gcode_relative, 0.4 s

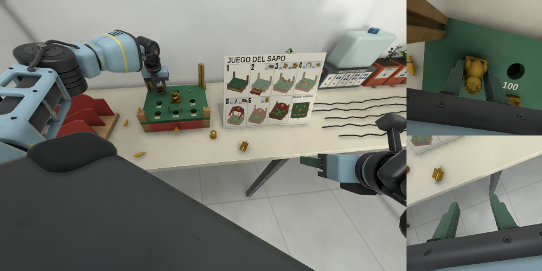R 466 -146 186, 52 25 -82, 43 -90 0, 49. L 631 528 95, 15 9 -98, 56 -83 1, 32. Base. Camera 180 35 504, 55 29 -78, 47 -88 0

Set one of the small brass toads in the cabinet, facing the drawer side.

T2 G91 G1 X2.2 Y-2.3 Z0.0 A0.0 B0.0 C0.0 S0.4
